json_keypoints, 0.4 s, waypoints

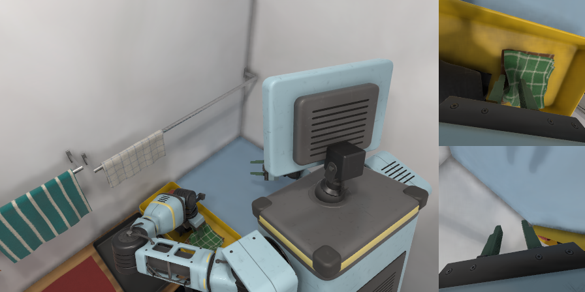R 506 -137 137, 76 40 -51, -65 38 -66, 40. L 403 216 36, -23 -12 -97, -94 -21 25, 28. Base. Camera -122 456 1099, 60 -39 -70, -52 -85 2
{"right": {"points": [415.1, -185.8, 198.6, 525.7, -149.0, 157.2, 486.9, -125.9, 117.6]}, "left": {"points": [430.0, 230.4, 151.9, 380.1, 210.8, 41.9, 425.5, 221.2, 29.9]}, "base": [0.0, 0.0, 0.000]}

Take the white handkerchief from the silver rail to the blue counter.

{"right": {"points": [415.1, -185.9, 198.5, 525.7, -149.1, 157.2, 486.8, -125.9, 117.5]}, "left": {"points": [425.3, 230.6, 199.3, 385.4, 213.4, 84.6, 434.6, 224.6, 77.2]}}
